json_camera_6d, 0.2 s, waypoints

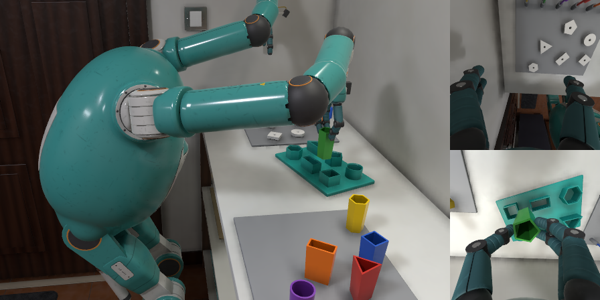R 275 -50 1103, -1 90 44, -22 -43 88, 30, tips 0 -24 145, 12 23 146, -12 23 146. L 149 -384 1533, -1 90 44, 14 44 -89, 126, tips 0 75 145, 12 -74 147, -12 -74 147. Base. Camera 1434, 1 -90 -44
{"right": {"position": [0.275, -0.050, 1.103], "rotation": [-0.975, 0.091, -0.203, -0.222, -0.428, 0.876], "gripper": 0.030, "thumb": [0.000, -0.024, 0.145], "index": [0.012, 0.023, 0.146], "middle": [-0.012, 0.023, 0.146]}, "left": {"position": [0.149, -0.384, 1.533], "rotation": [0.991, -0.052, 0.127, 0.137, 0.436, -0.890], "gripper": 0.126, "thumb": [0.000, 0.075, 0.145], "index": [0.012, -0.074, 0.147], "middle": [-0.012, -0.074, 0.147]}, "base": [0.000, 0.000, 0.000]}

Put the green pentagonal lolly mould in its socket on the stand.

{"right": {"position": [0.302, -0.074, 1.138], "rotation": [-0.985, 0.076, -0.153, -0.171, -0.432, 0.886], "gripper": 0.015, "thumb": [0.000, -0.013, 0.142], "index": [0.012, 0.014, 0.144], "middle": [-0.012, 0.014, 0.144]}, "left": {"position": [0.149, -0.384, 1.533], "rotation": [0.991, -0.052, 0.127, 0.137, 0.435, -0.890], "gripper": 0.126, "thumb": [0.000, 0.075, 0.145], "index": [0.012, -0.074, 0.147], "middle": [-0.012, -0.074, 0.147]}, "base": [0.000, 0.000, 0.000]}
